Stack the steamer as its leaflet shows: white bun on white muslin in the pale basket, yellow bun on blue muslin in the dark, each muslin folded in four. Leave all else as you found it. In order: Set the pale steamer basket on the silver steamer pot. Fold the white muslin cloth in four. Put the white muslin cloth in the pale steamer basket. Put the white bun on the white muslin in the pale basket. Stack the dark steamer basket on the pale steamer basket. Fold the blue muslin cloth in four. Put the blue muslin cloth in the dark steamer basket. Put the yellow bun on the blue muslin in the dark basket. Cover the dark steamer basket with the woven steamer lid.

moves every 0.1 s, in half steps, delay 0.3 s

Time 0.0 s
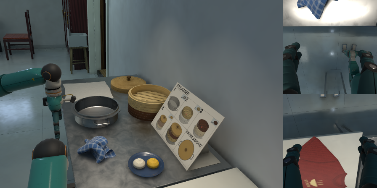C525 R455650352500600500468500595126t500425646i512574647m488574647e468604279 L421640455501600500531499405126t500575645i512426647m488426647e352609461

hold
R500496500e503506505 L500494500
R500484500e506512506 L500482500e500488500
R498468499e505506510 L498468499e502478501
R498454499501500498500e503498511 L498456499501500498500e504472501
R500454500e501490511 L500454500e504470501
R500458500e498482508 L500458500e504466499
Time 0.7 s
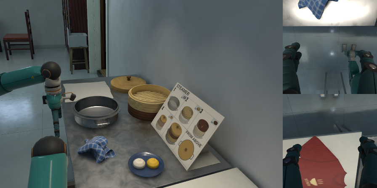C525 R455647352500600500468500595126t500425646i512574647m488574647e469605280 L421637455501600500531499405126t500575645i512426647m488426647e352607461

R500462500e496478505 L500462500e503466499
R500466500e496478505 L500464500e500468500
R500462500e496476505 L498462499e500466500
R500460500e494472505 L500460500e500462500
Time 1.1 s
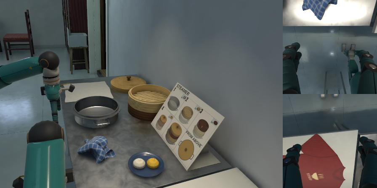C525 R455637352501600500468500595126t500425646i512574647m488574647e469603282 L421627455502600500531499405126t500575645i512426647m488426647e352601460

R498458499e492470504 L500458500e501460498
R500460500e492470504 L500460500e501464498
R500468500e493476502 L500466500e502470501
R500472500e491480501 L502472501e500468500
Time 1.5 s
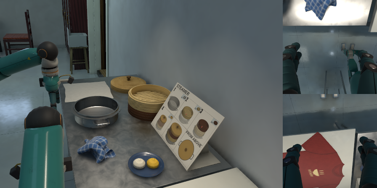C525 R455628352501600500468500595126t500425646i512574647m488574647e468597283 L421618455502600500531499405126t500575645i512426647m488426647e353593460

R502482501e491484501 L502482501e500470500
R502500501499500502500e497504503 L502498501499500502500e503494503
Re501512504 L502506501
hold
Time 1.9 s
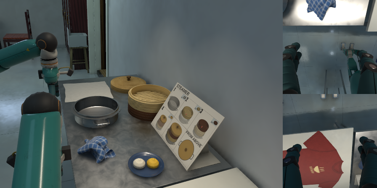C525 R455621352501600500468500595126t500425646i512574647m488574647e466591284 L421611455502600500530499405126t500575645i512426647m488426647e353585460

hold
hold
hold
R502500501
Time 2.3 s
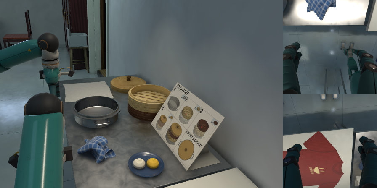C525 R455622352500600500468500595126t500425646i512574647m488574647e466593284 L422612455501600499530499405126t500575645i512426647m488426647e354585460

R503502505502502501500
R505504512506504500500
R509506519511506499500
R511508526515508498500
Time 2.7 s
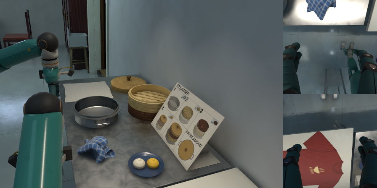C525 R455621352500600500468500595126t500425646i512574647m488574647e466592284 L421611455501600499531499405126t500575645i512426647m488426647e353585460

R514510534517510499500
R519510540521510498500
R523510545526512498500
R529510549528514496500
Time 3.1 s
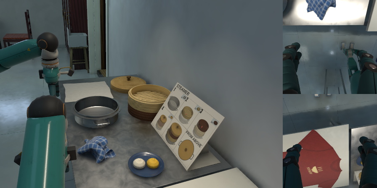C525 R457623357501600509473491596126t500425646i512574647m488574647e466594284 L421611455501600499531499405126t500575645i512426647m488426647e353585460

R533508555532516498500
R538506558537518497500
R545502558539518496500
R551498558542518494500
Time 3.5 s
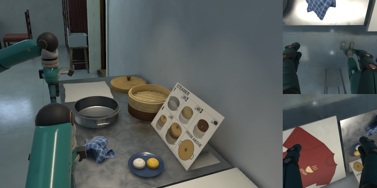C525 R463625368504596529482472595126t500425646i512574647m488574647e467599283 L421611455501600500531499405126t500575645i512426647m488426647e353585460

R555494559544518493500
R558488556547518492500
R562480551549518492500
R565476546549518490500
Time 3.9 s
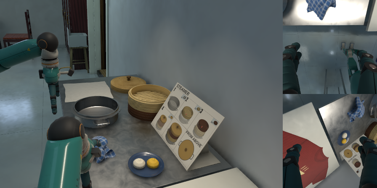C525 R473625382512583555494446584126t500425646i512574647m488574647e467606282 L421611455501600500531499405126t500575645i512426647m488426647e353585460

R566472538550518487500
R565466527553516485500
R562462517553512483500e491550481
R556462507552510481500e490548480
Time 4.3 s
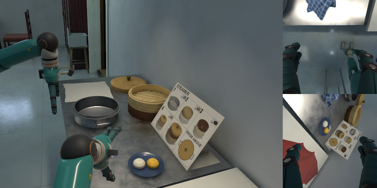C525 R487620394525557578500420559126t500425646i512574647m488574647e467616281 L421611455501600500531499405126t500575645i512426647m488426647e353585460

R549462497551508478500e487554481
R540466487550504476500e485558483
R528468479546502473500e482556484
R512470476541498471500e480550485
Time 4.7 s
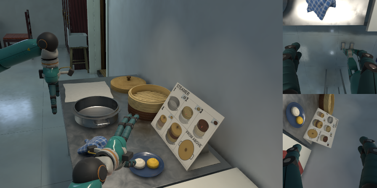C525 R500610398538520591492403524126t500425646i512574647m488574647e465626277 L421611455501600499531499405126t500575645i512426647m488426647e353585460

R495474475537492468500e481546488
R481480479532486464500
R464488489523482459500
R442492503516476455500e496508501
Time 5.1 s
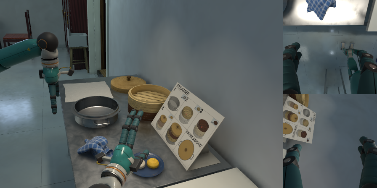C525 R505602393537481591473404491126t500425646i512574647m488574647e461637274 L421611455501600499531499405126t500575645i512426647m488426647e353585460

R426504516505468451500e503492509
R412516533493462443500e514468517
R405536543479460428500e524442524
R411560543467462412500e526422529
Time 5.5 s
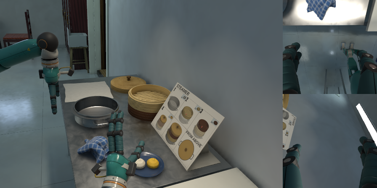C525 R495600392512458590448420470126t500425646i512574647m488574647e459642272 L421611455501600500531499405126t500575645i512426647m488426647e353585460

R435584534460468401500e523416533
R466598521461476398500
R494602505465478397500
R518598491469478398500
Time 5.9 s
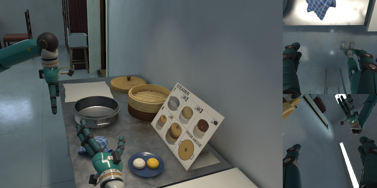C525 R474611400467482593419454463126t500425646i512574647m488574647e463632277 L421611455501600500531499405126t500575645i512426647m488426647e353585460

R535592482470476402500e504450522
R550582474471474407500e502458521
R561570467471472411500e500458521
R570558459470472417500e499458516
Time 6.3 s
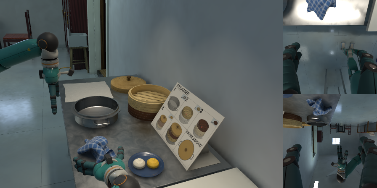C525 R474635400459536584413514452126t500425646i512574647m488574647e466617283 L421611455501600500531499405126t500575645i512426647m488426647e353584460

R575546455467472425500e498462518
R578534451465472430500e496466518
R581518450466472435500e497466516
R579506449466474441500e496468511
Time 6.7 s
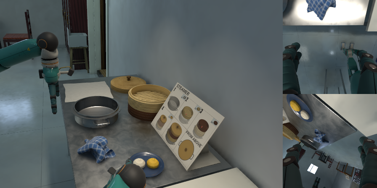C525 R486649393476570568443547432126t500425646i512574647m488574647e466608287 L421611455501600500531499405126t500575645i512426647m488426647e353584460

R575500448466476449500e496474513
R572488451466480454500e496474513
R565484453467482458500e496476511
R558480455469484465500e497480510
